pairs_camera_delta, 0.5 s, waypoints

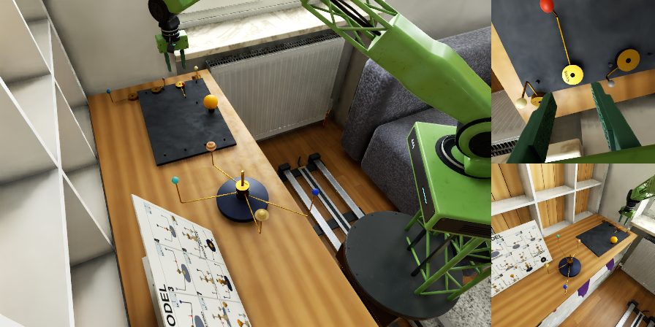R -274 -379 1251, -1 66 75, -93 27 -25, 46. Base. Camera 786, 1 -66 -75

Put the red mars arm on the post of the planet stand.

position x=+1 y=+54 z=+60 rotation rx=+0.0 ry=+0.4 rz=+0.4 | base forward=+0 left=+0 turn_left=+0.0
